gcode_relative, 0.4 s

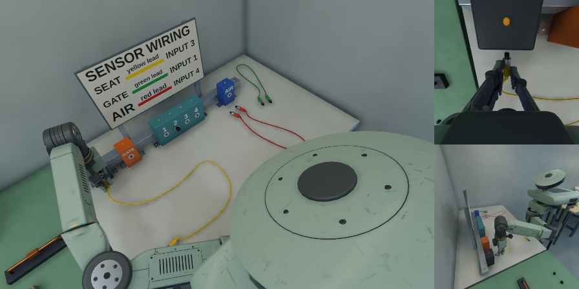R 705 251 64, 0 0 -100, 2 -100 0, 14. Base. Camera 113 155 771, 52 -32 -79, -62 -78 -9

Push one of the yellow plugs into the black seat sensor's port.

G91 G1 X6.7 Y1.5 Z0.1 A0.0 B0.0 C0.0 S0.3
